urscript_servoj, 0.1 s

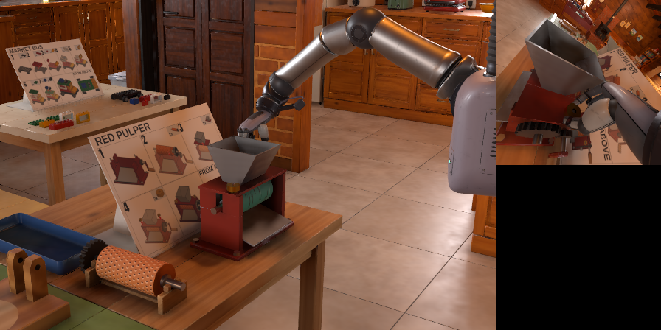R joints 122 15 -21 70 -118 61 81, 573 -259 173, -10 18 -98, 73 68 5, 13, tips 13 21 104, 15 56 105, 5 37 53, -9 35 47. Torso joints 765. Base. Camera 209 1218 656, 24 -92 -32, -97 -25 1
servoj([2.1292, 0.2533, -0.3663, 1.2224, -2.0633, 1.0692, 1.4185])
rq_move(215)
set_thumb([0.013, 0.021, 0.104])
set_index([0.015, 0.056, 0.105])
set_middle([0.005, 0.037, 0.053])
set_ring([-0.009, 0.035, 0.047])
set_torso([0.765])
set_base([0.000, 0.000, 0.0000])

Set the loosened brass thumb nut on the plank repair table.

servoj([2.1344, 0.2515, -0.3677, 1.2241, -2.0654, 1.0732, 1.4189])
rq_move(255)
set_thumb([0.016, 0.041, 0.098])
set_index([0.016, 0.036, 0.098])
set_ring([-0.009, 0.036, 0.047])
set_base([0.000, 0.000, -0.0002])
